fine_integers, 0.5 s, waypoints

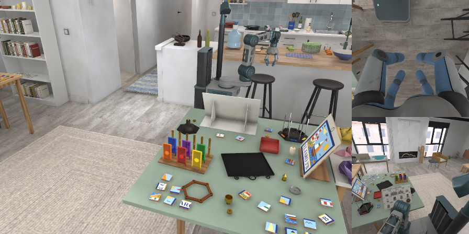R 403 238 1119, 0 0 -100, 70 72 0, 46, tips 0 -33 157, 33 0 158, 0 32 157, -32 0 157. Base. Camera 537 -2348 1801, -35 82 -45, 92 39 0
40250,23754,111940,11777,29118,33,4604,0,-3267,15747,3253,0,15760,0,3237,15738,-3235,0,15747,0,0,0

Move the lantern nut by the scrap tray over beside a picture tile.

40553,23665,111871,11807,29137,23,4661,0,-3285,15753,3213,0,15771,0,3283,15772,-3270,0,15783,8342,-548,-1266
